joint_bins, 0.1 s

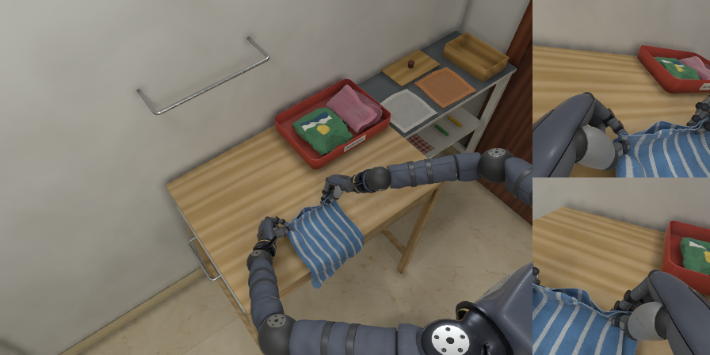R joints 66 13 -90 68 42 -37 81, 648 73 876, -1 47 -88, 100 4 1, 0, tips 15 44 124, 22 54 127, 2 49 125, -13 47 122, -28 49 109. L joints 69 49 -106 68 4 19 136, 643 229 875, 3 -77 -64, -100 -4 -1, 0, tips 13 -41 123, 17 -55 123, 7 -45 62, -10 -43 56, -22 -42 51. Torso joints 749. Base. Camera 43 551 2099, 53 -24 -81, -51 -86 -8

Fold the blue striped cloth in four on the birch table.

128 126 128 123 130 129 125 0 128 128 128 128 128 128 128 128 128 128 128 128 128 128 128 130 125 125 123 128 130 131 0 128 128 128 128 128 128 128 128 128 128 128 128 128 128 128 128 128 128 128
